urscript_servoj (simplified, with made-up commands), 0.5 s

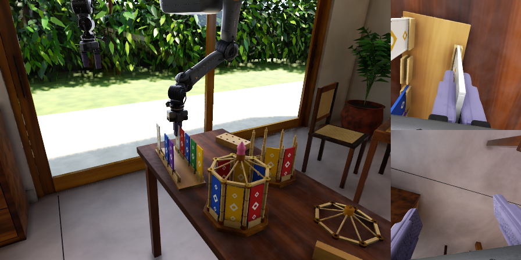R joints -44 114 2 121 -43 -6 129, 311 -435 417, 0 0 -100, 0 100 0, 94. L joints -19 -7 -24 79 29 -61 51, 239 78 115, 0 0 -100, -83 56 0, 8. Torso joints 773. Base. Camera 1157 772 600, -78 -50 -38, -54 84 1
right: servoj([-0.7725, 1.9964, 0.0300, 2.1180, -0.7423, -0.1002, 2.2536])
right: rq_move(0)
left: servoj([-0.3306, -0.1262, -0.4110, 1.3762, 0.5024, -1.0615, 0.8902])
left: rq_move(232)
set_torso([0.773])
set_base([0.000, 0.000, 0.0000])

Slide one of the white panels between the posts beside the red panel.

left: servoj([-0.3189, 0.0946, -0.7004, 1.7382, 0.7806, -1.3771, 0.8412])
left: rq_move(254)
